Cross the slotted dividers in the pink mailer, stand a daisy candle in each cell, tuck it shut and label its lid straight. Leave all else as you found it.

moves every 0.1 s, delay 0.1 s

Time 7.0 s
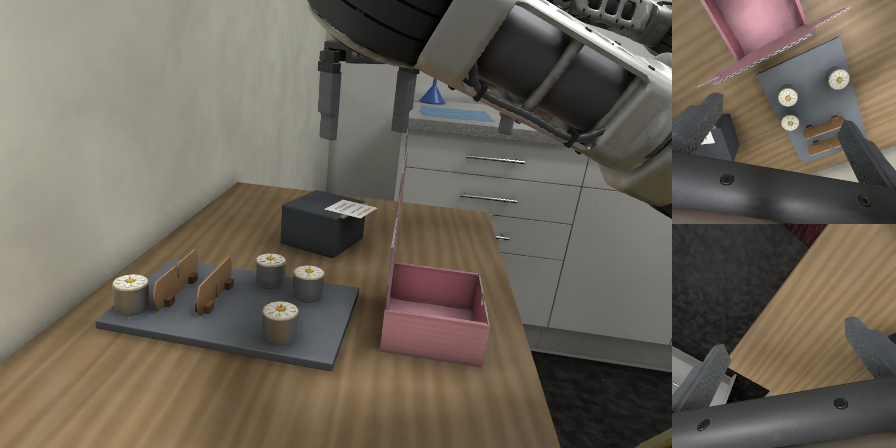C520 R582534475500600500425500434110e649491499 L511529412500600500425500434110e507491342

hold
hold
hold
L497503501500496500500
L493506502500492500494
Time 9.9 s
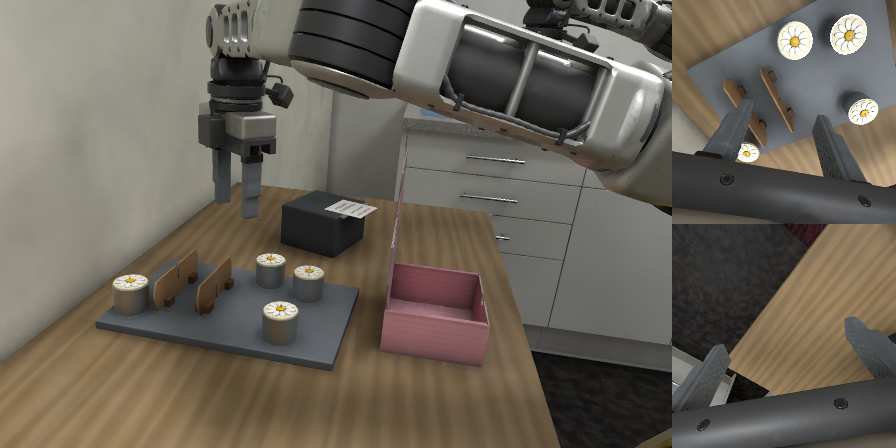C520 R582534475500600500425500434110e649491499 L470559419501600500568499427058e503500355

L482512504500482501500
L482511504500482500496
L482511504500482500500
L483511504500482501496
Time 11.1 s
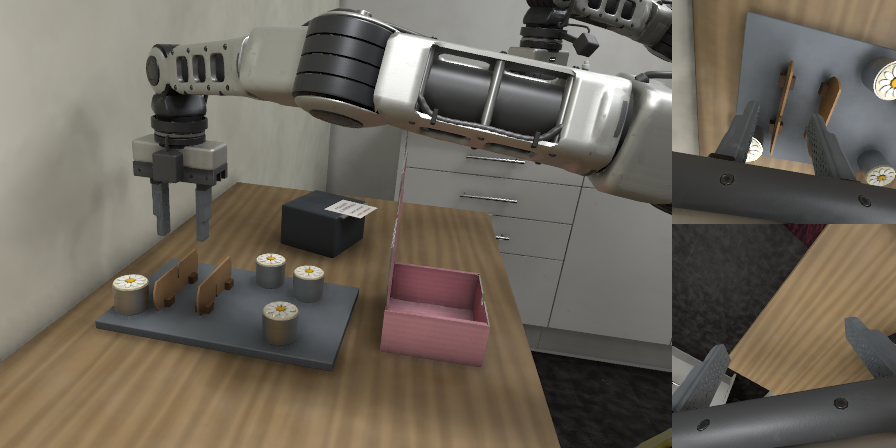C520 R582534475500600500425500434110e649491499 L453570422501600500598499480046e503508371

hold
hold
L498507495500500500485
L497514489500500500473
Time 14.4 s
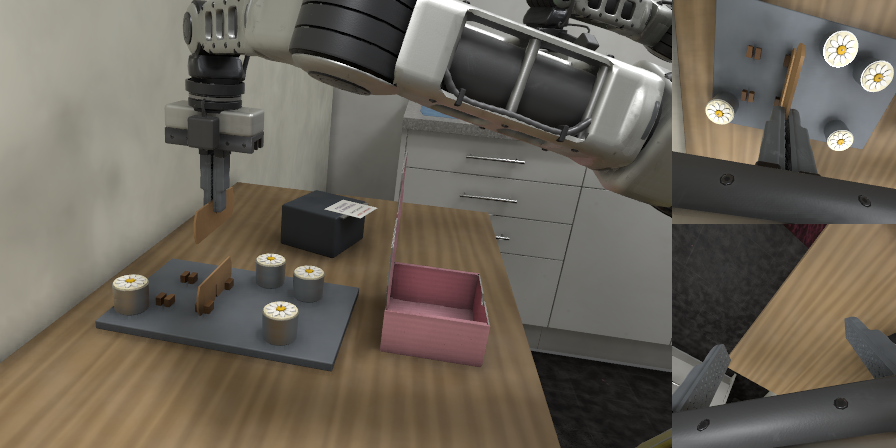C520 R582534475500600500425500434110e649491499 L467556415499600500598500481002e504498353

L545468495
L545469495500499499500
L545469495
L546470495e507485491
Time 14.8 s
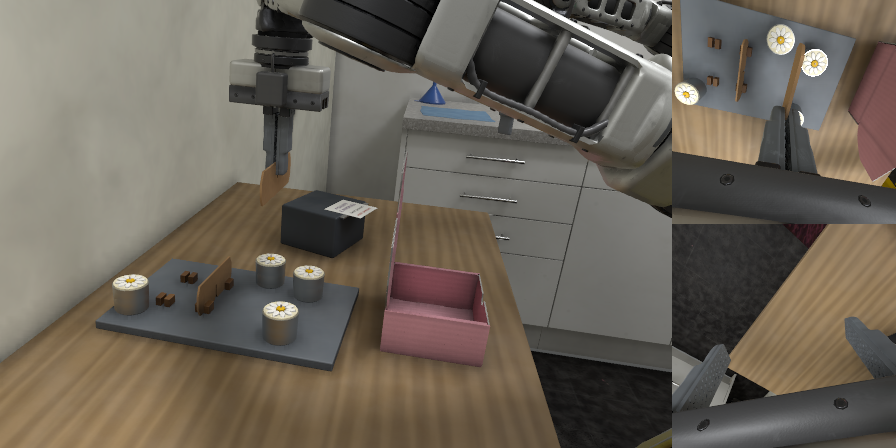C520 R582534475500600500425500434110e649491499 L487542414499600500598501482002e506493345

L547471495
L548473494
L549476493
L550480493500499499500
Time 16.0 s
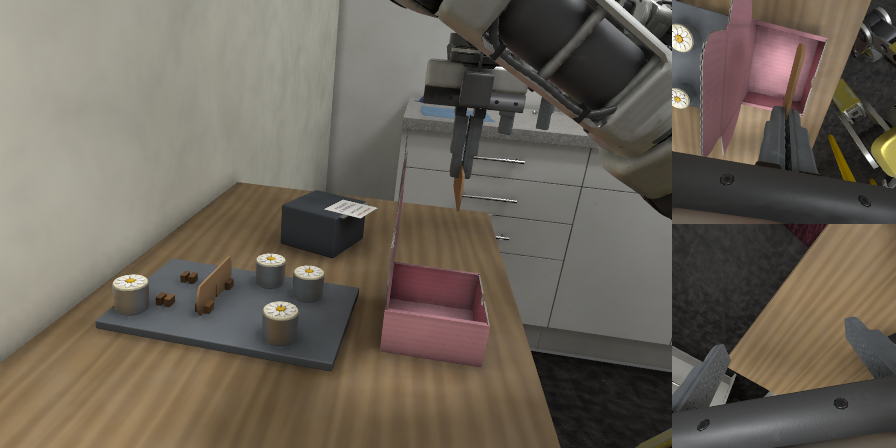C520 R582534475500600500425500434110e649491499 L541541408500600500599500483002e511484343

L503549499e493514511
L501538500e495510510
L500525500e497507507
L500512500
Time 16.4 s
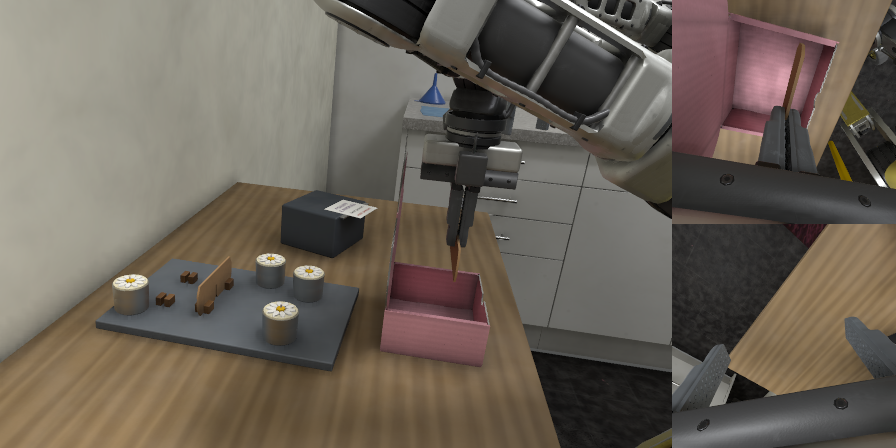C520 R582534475500600500425500434110e649491499 L543562408500600500599500484002e507490348

hold
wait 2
L500500500
L499501500
L495507500
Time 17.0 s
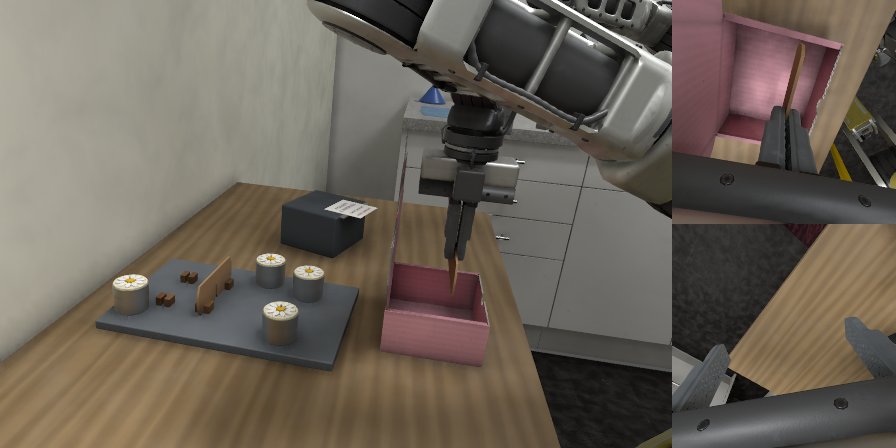C520 R582534475500600500425500434110e649491499 L543565408500600500599500484002e507490348

L491514500500499500500
L490521499
L493526499e493521501
L496528499e493523503
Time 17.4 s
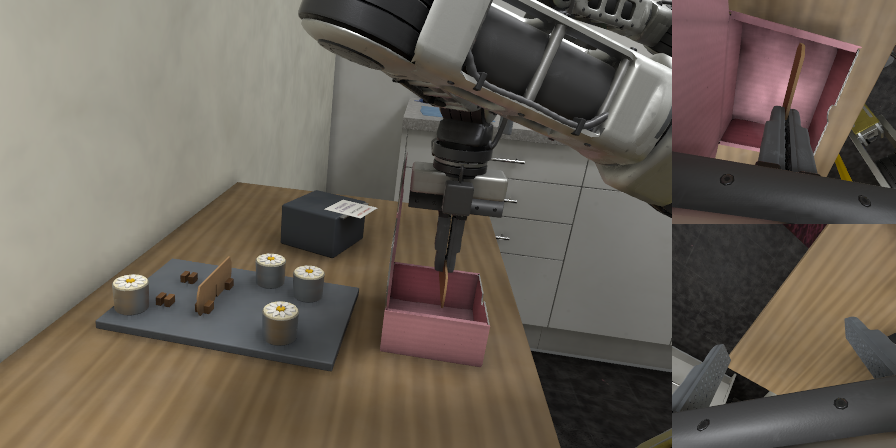C520 R582534475500600500425500434110e649491499 L540571408500600500599500484002e506494348

L499526500e495519505
L500519500e497515504
L500512500e498511503
L500509500e498507501
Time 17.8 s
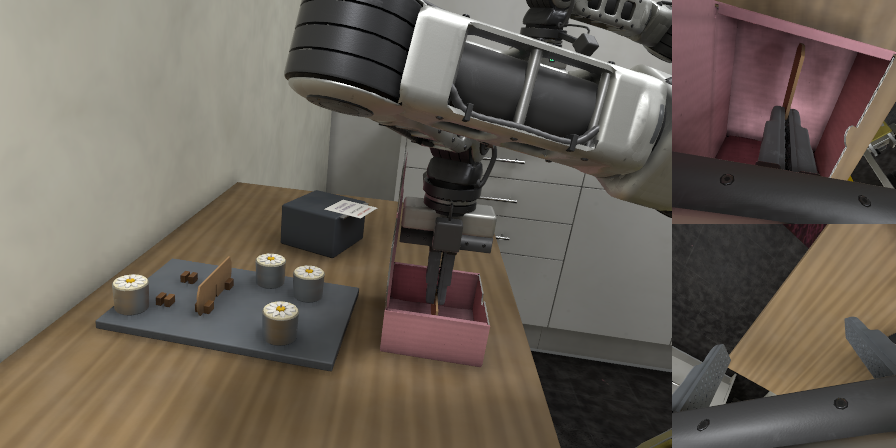C520 R582534475500600500425500434110e649491499 L539582407500600500599500484002e503503349

L500507500
L500504500
hold
hold
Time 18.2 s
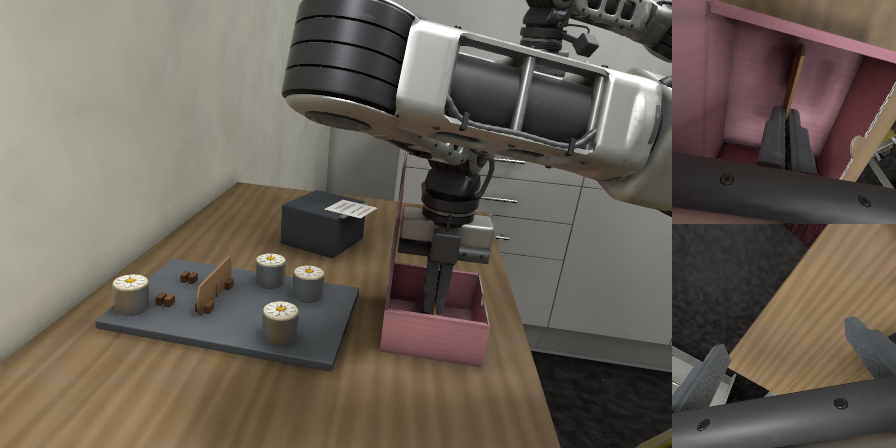C520 R582534475500600500425500434110e649491499 L539585407500600500599500484002e503505350

L500500500500500500516
hold
hold
hold
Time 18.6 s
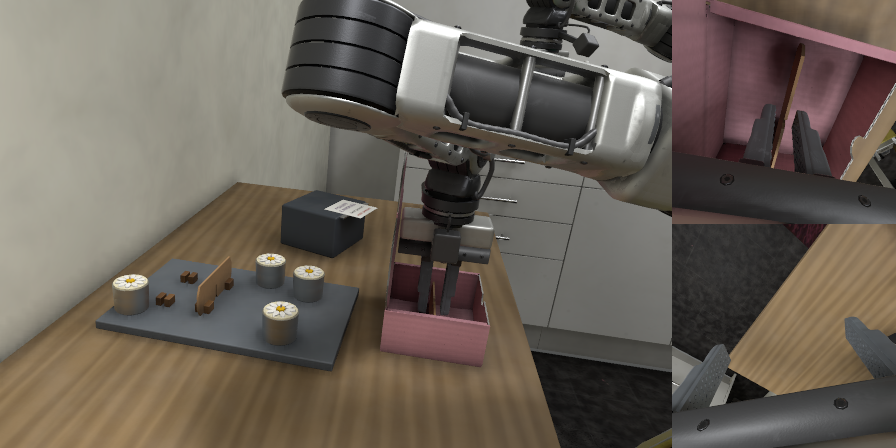C520 R582534475500600500425500434110e649491499 L539585407500600500599500484018e503505350

L500495500
L500486500
L500477500
L500472500
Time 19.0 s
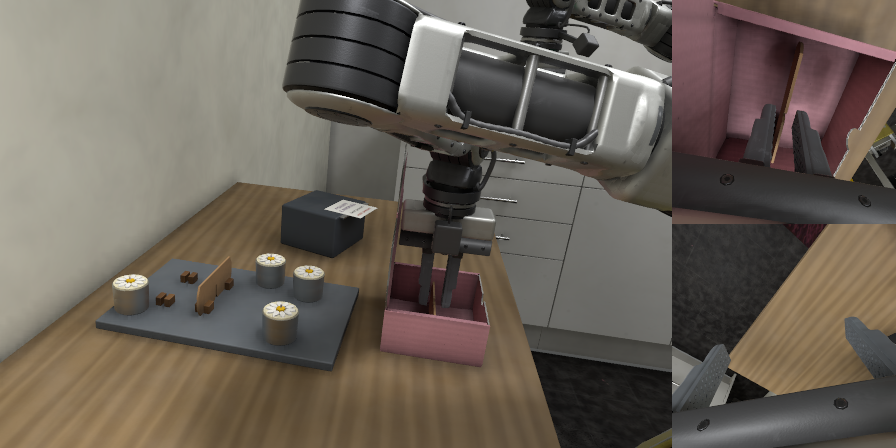C520 R582534475500600500425500434110e649491499 L539581407500600500599500484018e503504349

L500468495
L500463486
L499461477500500500504
L498461470e510499460
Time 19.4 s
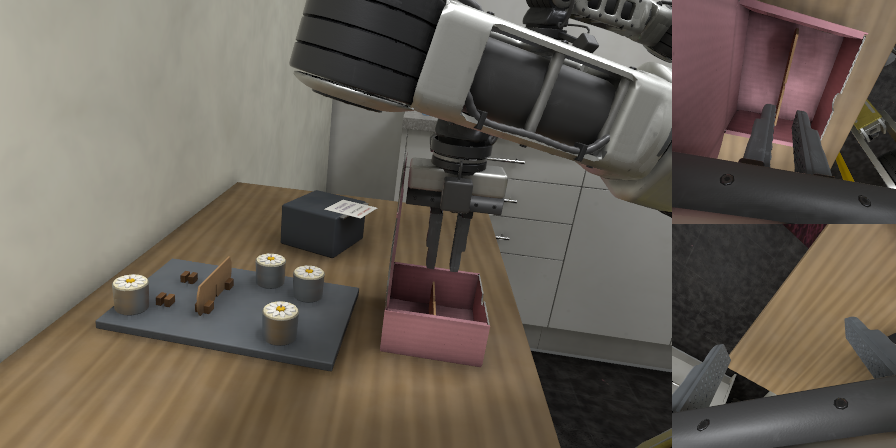C520 R582534475500600500425500434110e649491499 L539565403500600501599500484018e505500342

L494462467499500500503e511505457
L488463468499501500500e512512459
L477469476499501500504
L463479487
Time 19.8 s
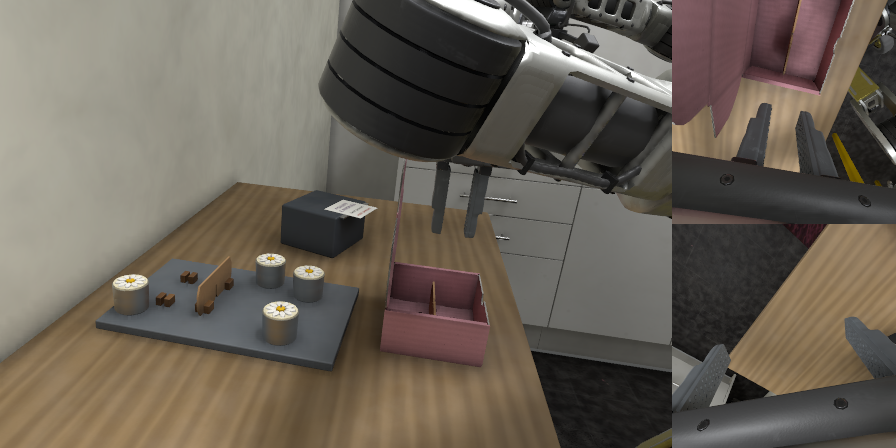C520 R582534475500600500425500434110e649491499 L535549390500600501599500484029e511502324

L453490500
L450501511499501500500
L452510518499501500504
L454516522
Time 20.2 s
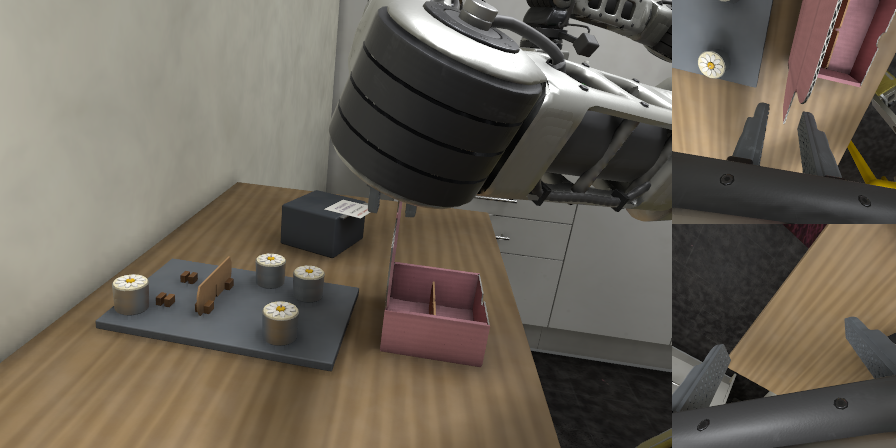C520 R582534475500600500425500434110e649491499 L516546390501600500598499483033e512507319

L455518524500500501503
L456520525e493489522
L458522526500501501503e492490526
L458522527e492493529
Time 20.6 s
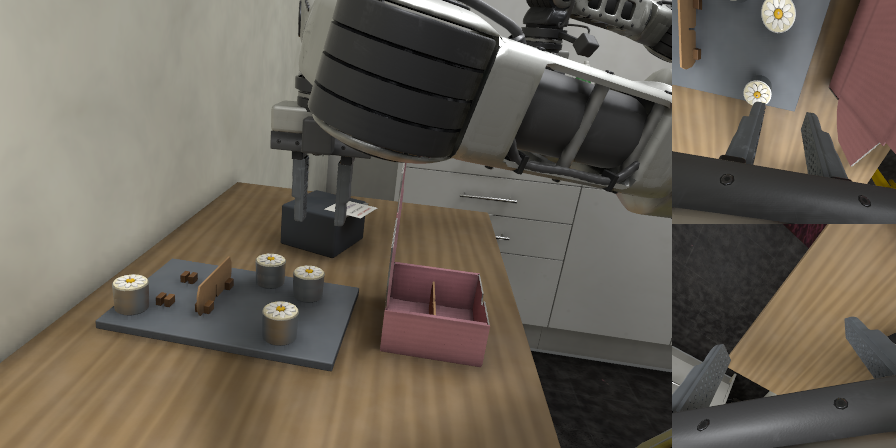C520 R582534475500600500425500434110e649491499 L497553399501600500598499482039e509504327

L459523528501501501503
L460523528
L461524528
L463523527
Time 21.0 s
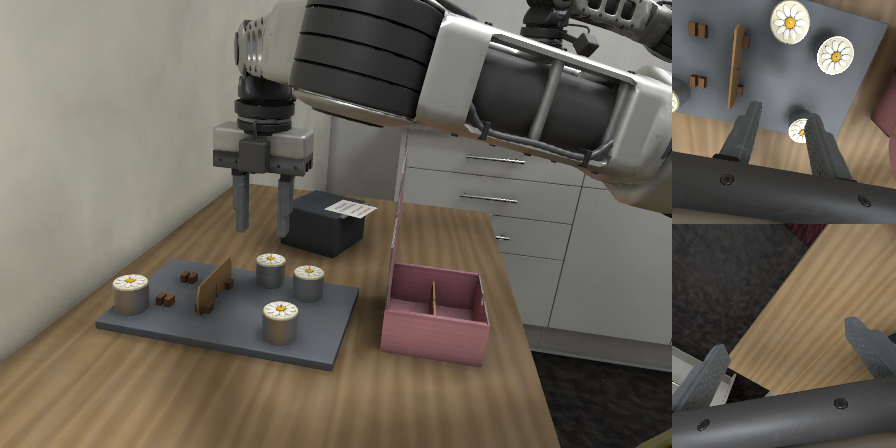C520 R582534475500600500425500434110e649491499 L479563410501600500598499481042e505502340

L469520523500500501503
L477515517
L486510510
hold
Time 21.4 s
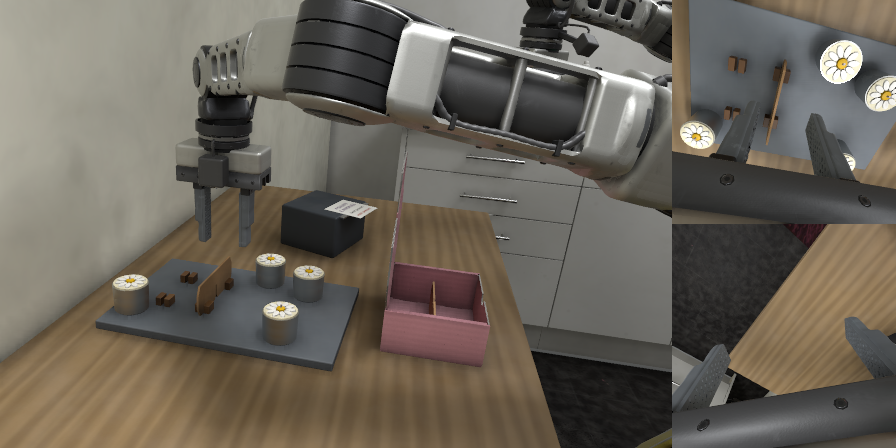C520 R582534475500600500425500434110e649491499 L467570418501600500598499481045e502505355

hold
hold
L499508501500501500483
L499516502500501500474
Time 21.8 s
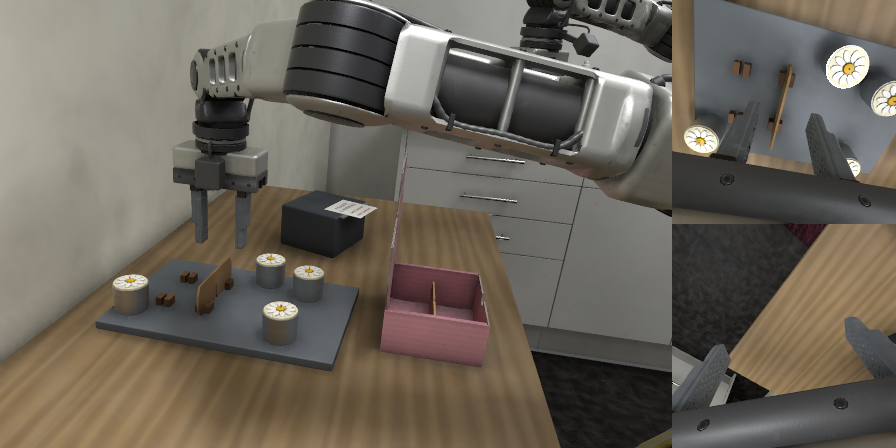C520 R582534475500600500425500434110e649491499 L466571418500600500598500481045e502505356

L499520502
L500521501
L500519500
L500515500
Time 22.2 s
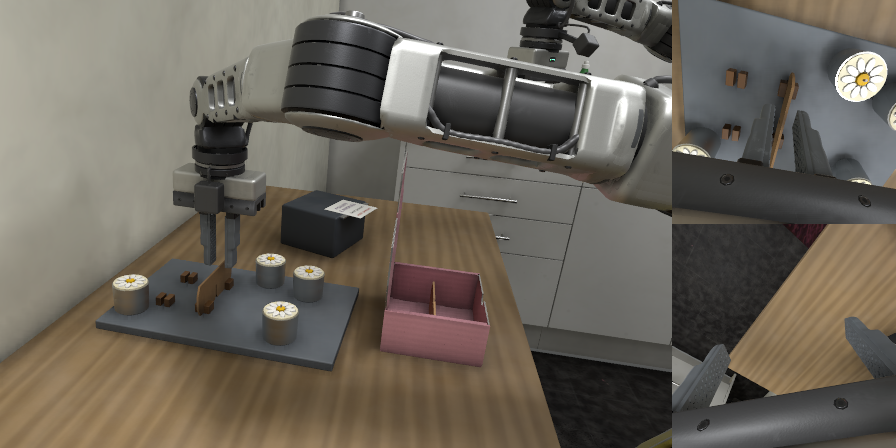C520 R582534475500600500425500434110e649491499 L466579419500600500598500480019e502508358

L500508501
hold
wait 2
L500499499500500500497
hold
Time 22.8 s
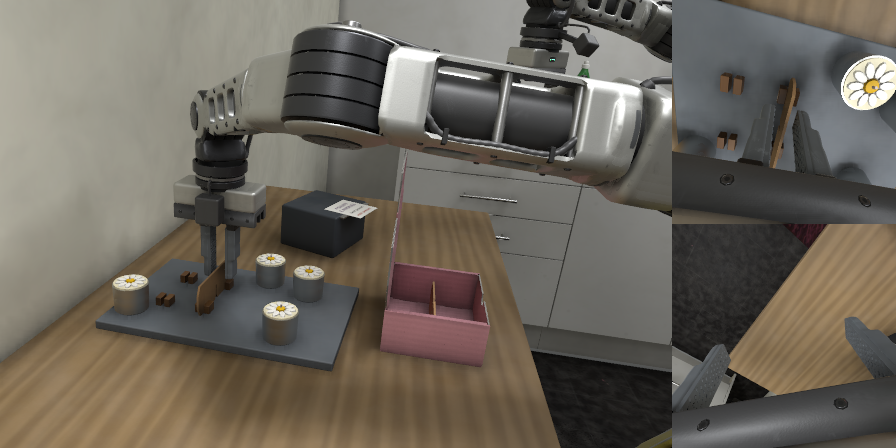C520 R582534475500600500425500434110e649491499 L466582419500600500598500480019e502510359

L500500500500500500497
L500500500500500500497
L500500500500500500497
L500500500500500500497
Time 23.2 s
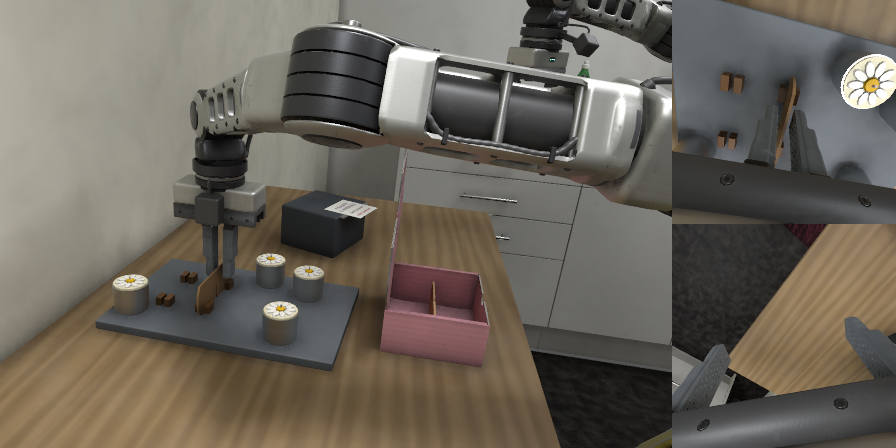C520 R582534475500600500425500434110e649491499 L466582419500600500598500480013e502510358

L500500500500500500497
hold
L500500500500500500497
hold
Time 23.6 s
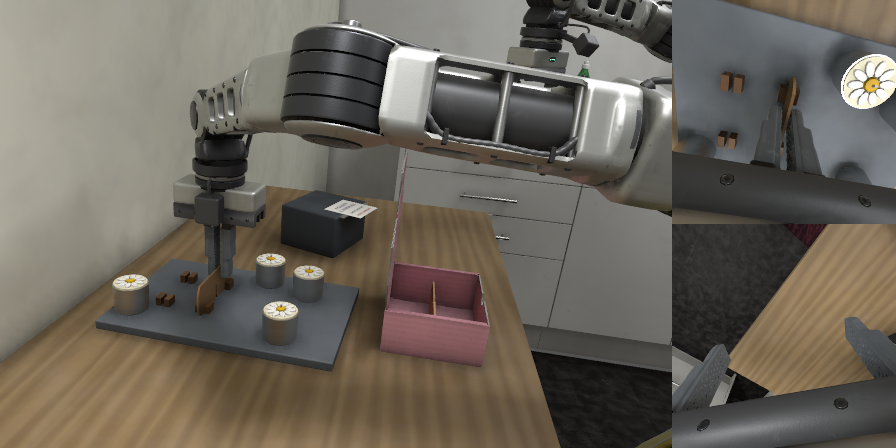C520 R582534475500600500425500434110e649491499 L466582419500600500598500480007e502510358

hold
hold
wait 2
L500490500e501492499
L500477500
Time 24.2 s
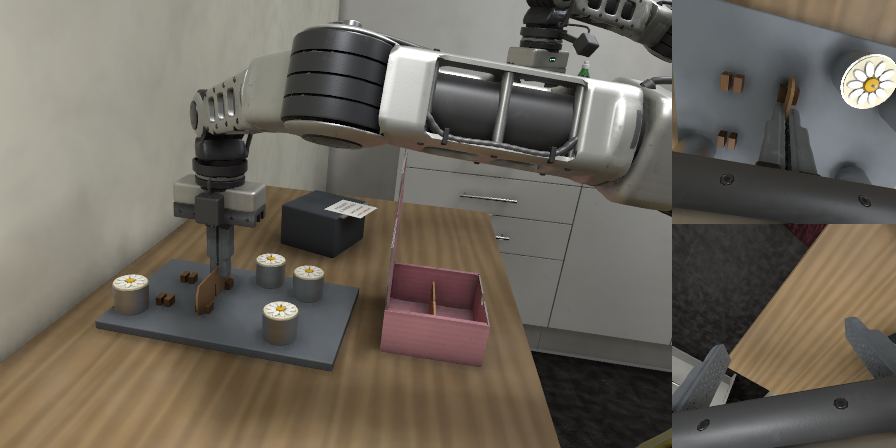C520 R582534475500600500425500434110e649491499 L466582419500600500598500480002e502510358

L504464498
L508457493500501500500
L514458488500507500500
L520463483500513500500
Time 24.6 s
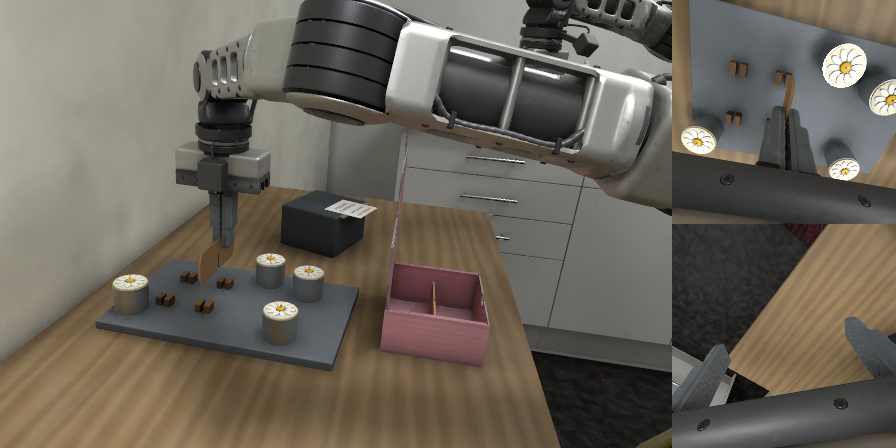C520 R582534475500600500425500434110e649491499 L468568418500600500598500480002e502504355

L525465478499515500500
L528464476499515500500
L529463475500515500500
L529463475500515499500
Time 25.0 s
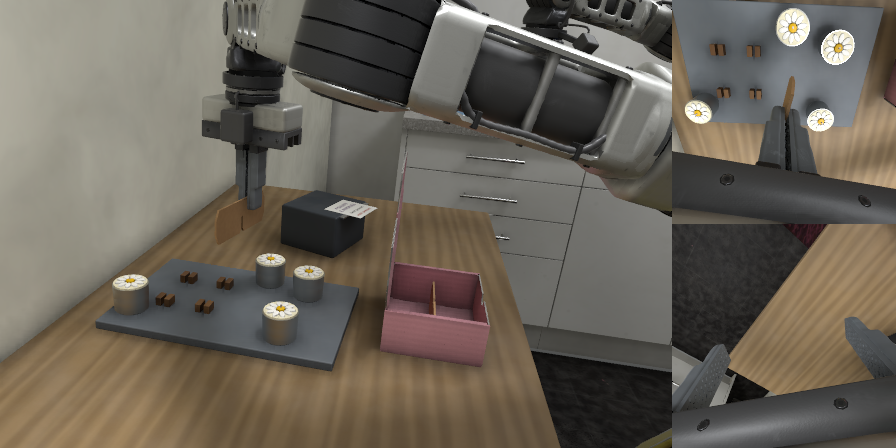C520 R582534475500600500425500434110e649491499 L479552409499600500592501460002e505500342

L531464475499516499500e507496476
L532466476499516499500e508495478
L535468477500517499500
L537471478500518499500
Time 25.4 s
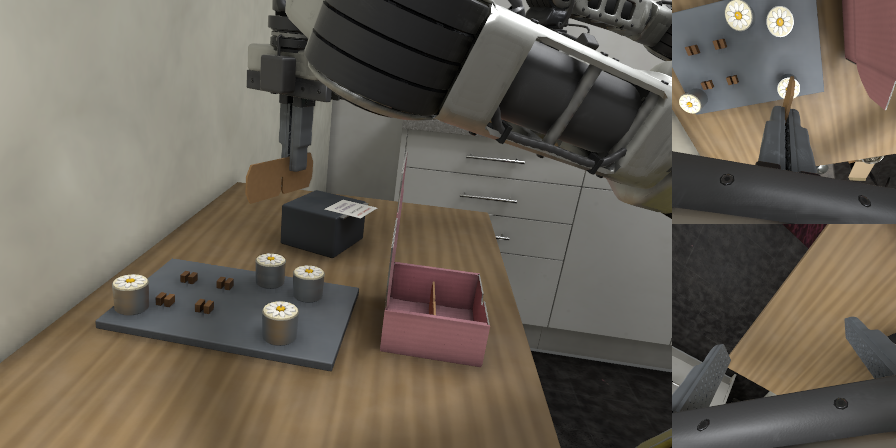C520 R582534475500600500425500434110e649491499 L492536399499600500580501440002e509498331

L540475478499517499500
L544479480499515499500
L547484483499515500500
L549490485500515499500
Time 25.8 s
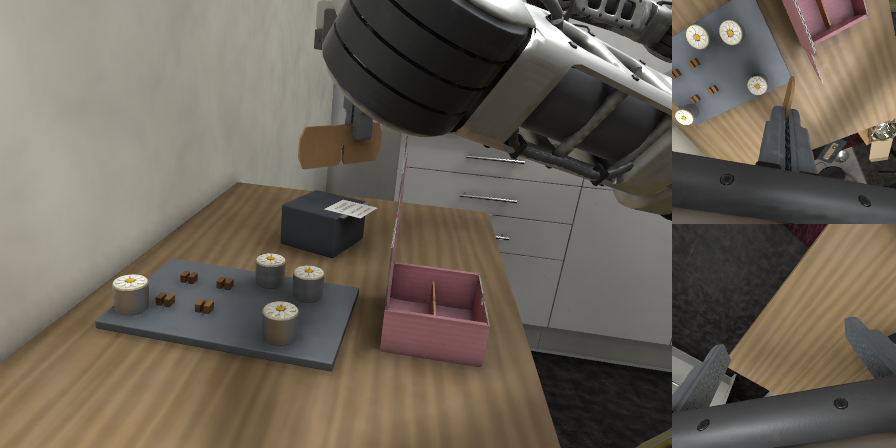C520 R582534475500600500425500434110e649491499 L510525391500600500562501422002e511499324

L550500490500516499500
L549510495499517499500e502491501
L542520502499518499500
L533529508500518499500
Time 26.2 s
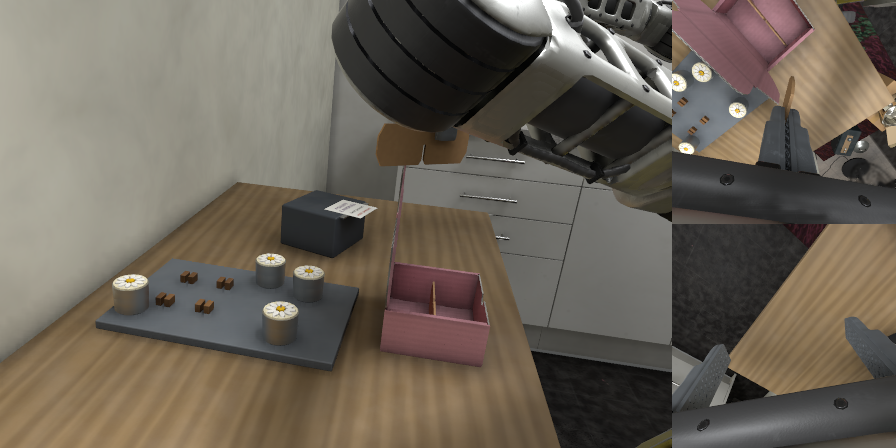C520 R582534475500600500425500434110e649491499 L531524387499600500541501409002e512497323

L525537514500518498500
L518542518500518498500
L512546521500518499500
L508547522500518500500e492499528
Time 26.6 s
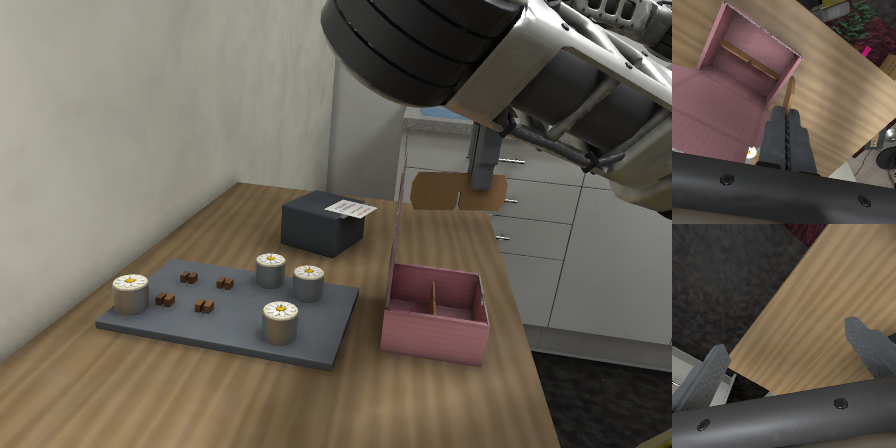C520 R582534475500600500425500434110e649491499 L542540393500600500515500401002e510495329

L505546522500516500500e492501529
L502542521500514499500e493504529
L501533517501510499500e494507522
L500523512501507500500
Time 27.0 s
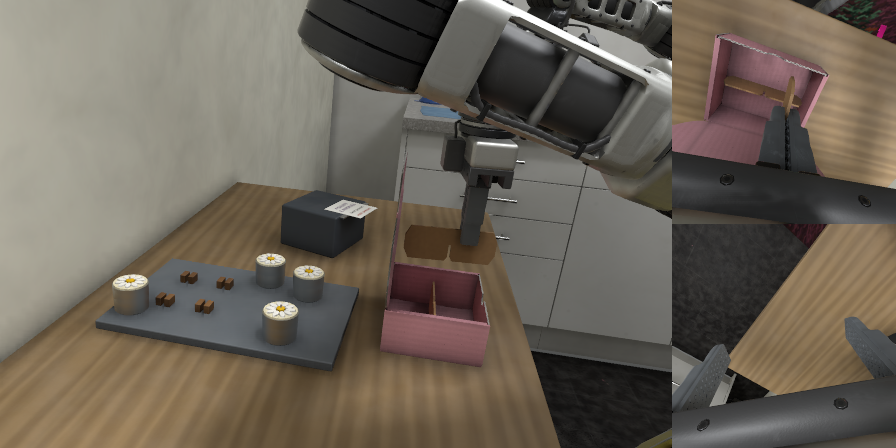C520 R582534475500600500425500434110e649491499 L544559402500600499491499400002e506496342

L500512506
hold
hold
hold
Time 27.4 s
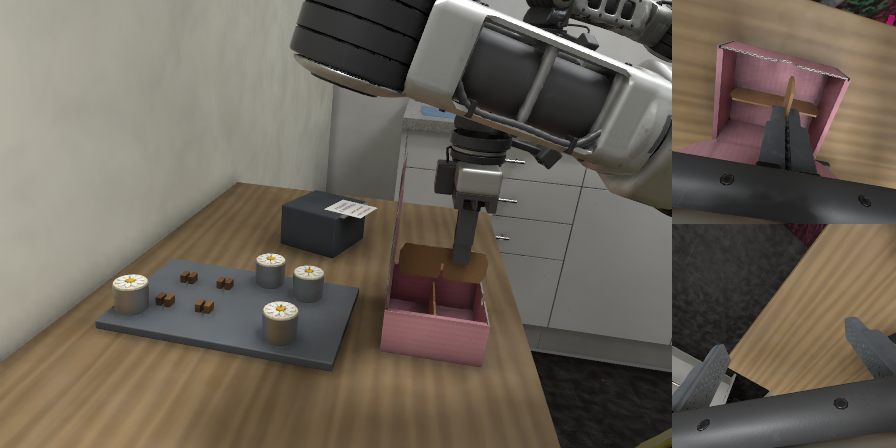C520 R582534475500600500425500434110e649491499 L544565405500600500485500401002e505498346

L499507501
L497515501500501500500
L498517501
L499515500
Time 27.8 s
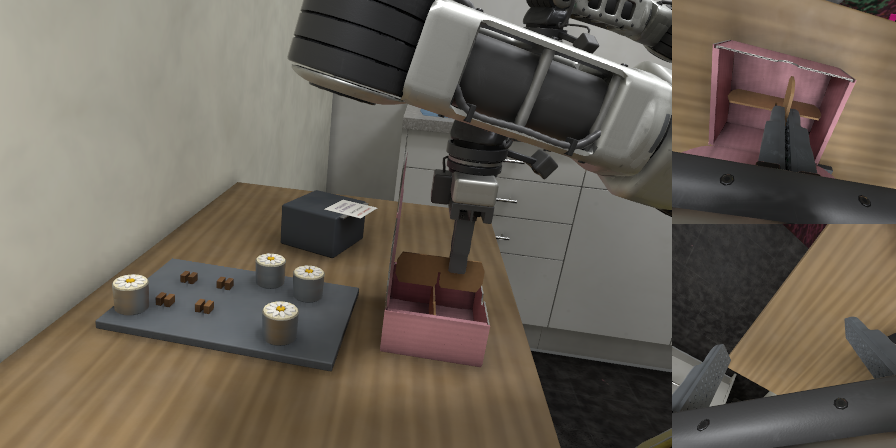C520 R582534475500600500425500434110e649491499 L543570405500600500484500401002e504499347

L500513500
L500511500
L500510500
L500509500
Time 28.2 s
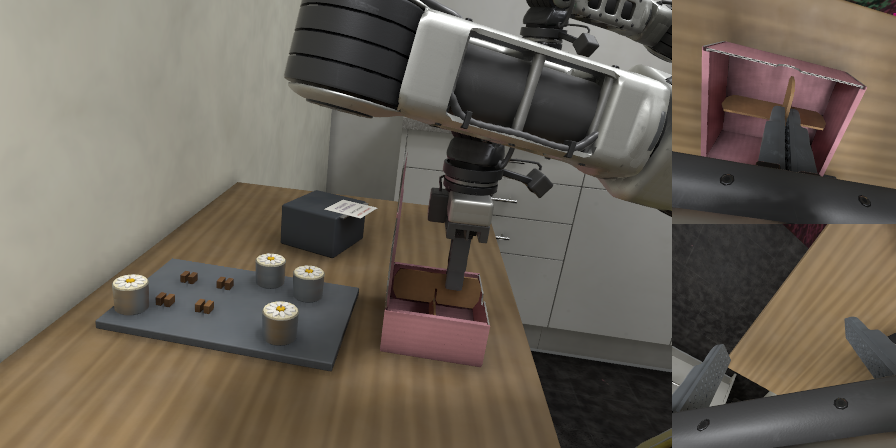C520 R582534475500600500425500434110e649491499 L543575406500600500484500401002e503502348

L500508501
L500507502
L501506503
L501505504
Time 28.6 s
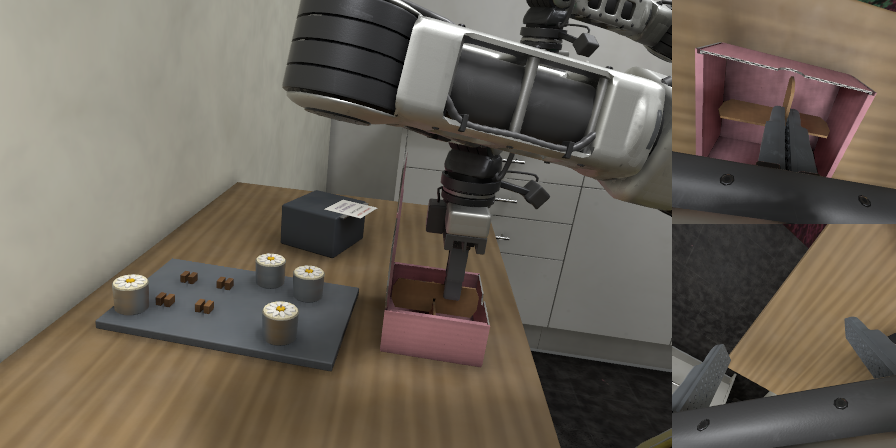C520 R582534475500600500425500434110e649491499 L543578406500600500484500401002e503504350

L501506502
L500507500
L500509500e499501502
L500510500e500501504
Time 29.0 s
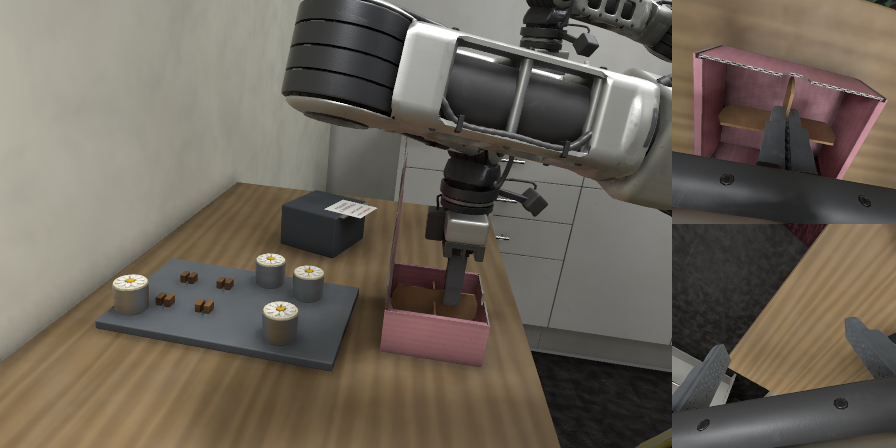C520 R582534475500600500425500434110e649491499 L544581407500600500484500401002e502505352

L500508500
L500506500
hold
L500501500500501500500
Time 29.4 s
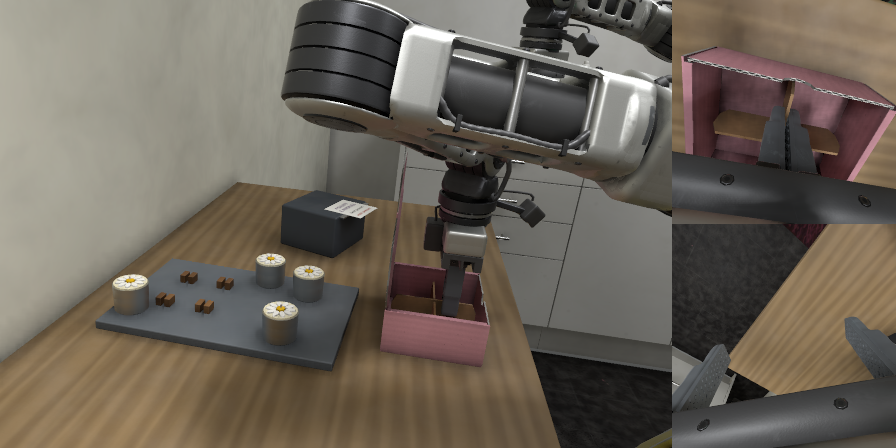C520 R582534475500600500425500434110e649491499 L544585407500600500484500401002e502506353

hold
hold
L500500500500500500516
hold
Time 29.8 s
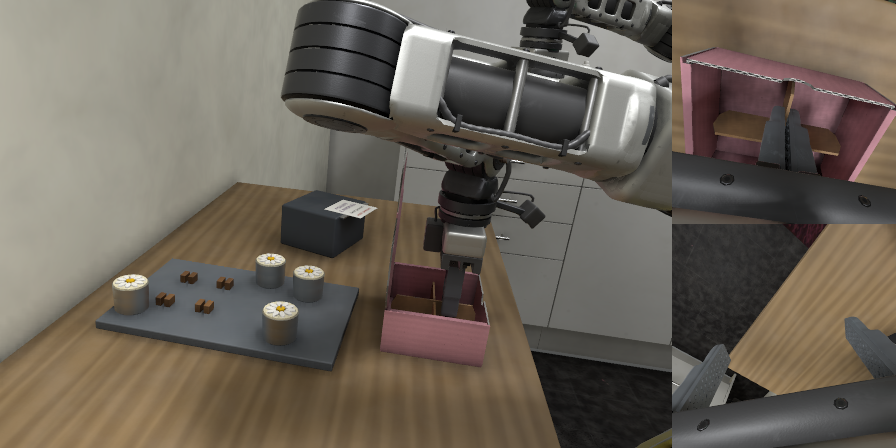C520 R582534475500600500425500434110e649491499 L544585407500600500483500401002e502506353

hold
hold
L500498500
L500490500
L500480500
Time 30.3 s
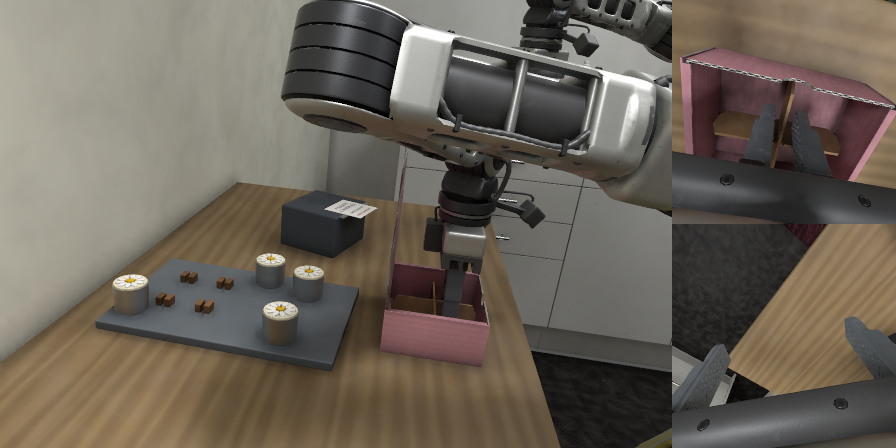C520 R582534475500600500425500434110e649491499 L544584407500600500483500401018e502506353

L500473500
L499469499500500500503
L493465491
L487462482500500501504
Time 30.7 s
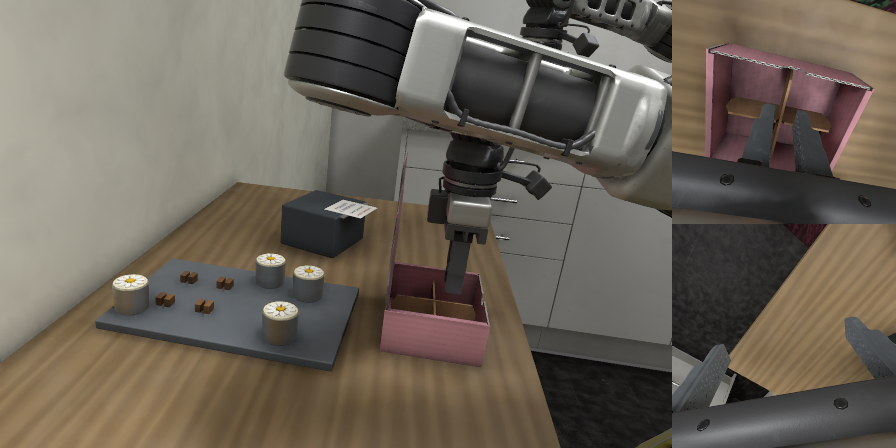C520 R582534475500600500425500434110e649491499 L543573407500600500483500401021e503501349

L482461474
L478463470500500502504
L474464469500500502500
L471466471500500502505
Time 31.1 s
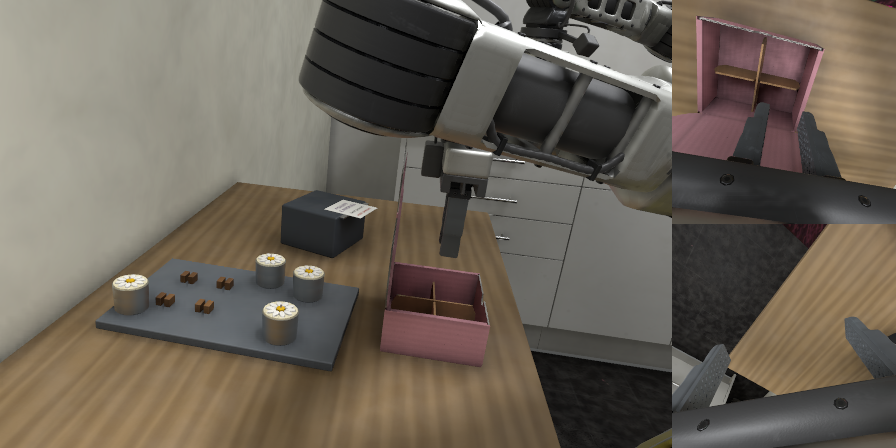C520 R582534475500600500425500434110e649491499 L537557396498600501483501401029e508502330

L463474477500500502500
L454483485499500503506
L448494494499500503500
L445503501500500503505
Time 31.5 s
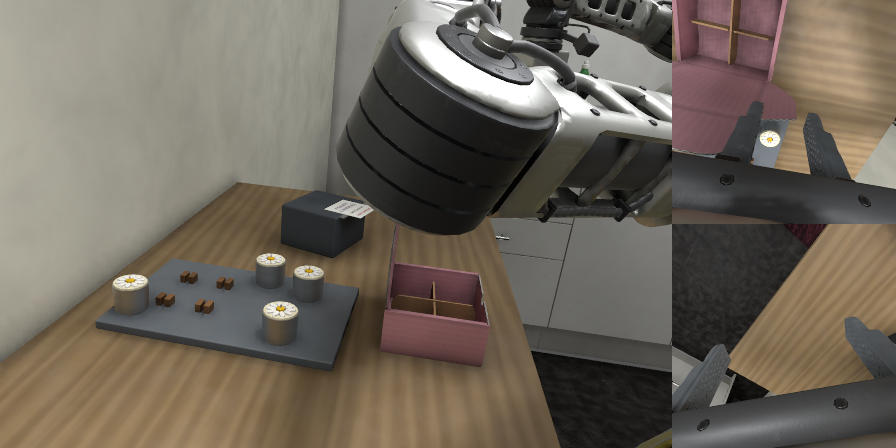C520 R582534475500600500425500434110e649491499 L522545385495600502483501401040e514510316

L445509507500500503500
L447514511500500503504
L448517514500500504500e495492511
L449519516500499504504
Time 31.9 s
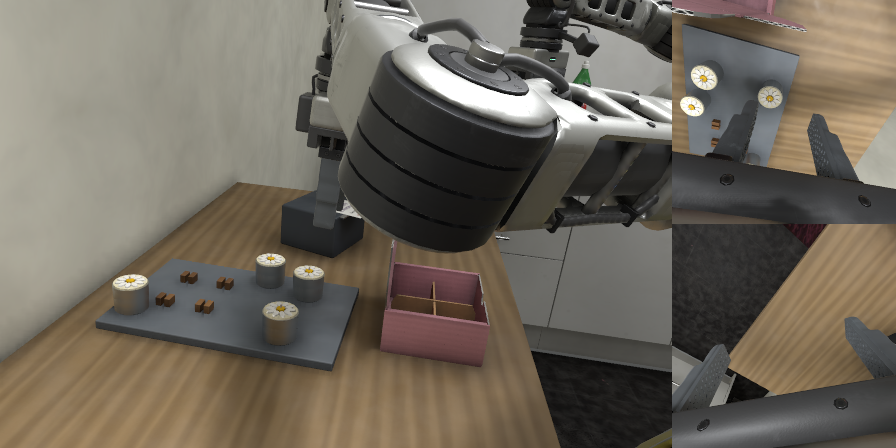C520 R582534475500600500425500434110e649491499 L499548386492600502483501401049e513511316

L450520517
L451523517500500503504
L451523518
L451523518501500503504
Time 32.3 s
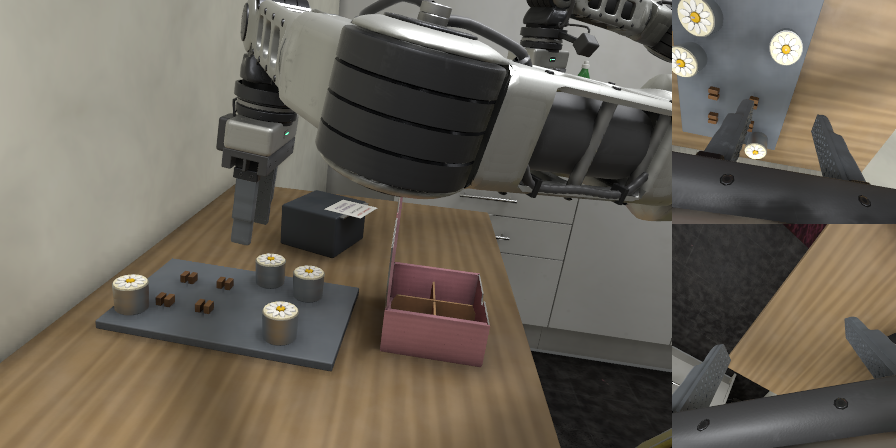C520 R582534475500600500425500434110e649491499 L477556392489599502484500401057e509508324

L451523519501500503500
L452523518500500503504e491496538
L453522517500500504500
L456519516
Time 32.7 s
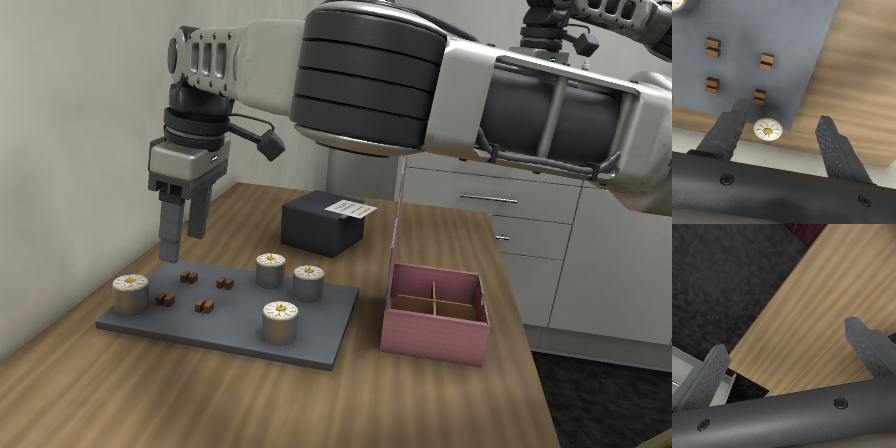C520 R582534475500600500425500434110e649491499 L456565399487599503484500401065e504506338

L466516513
L477512509500501502500
L488507504
hold
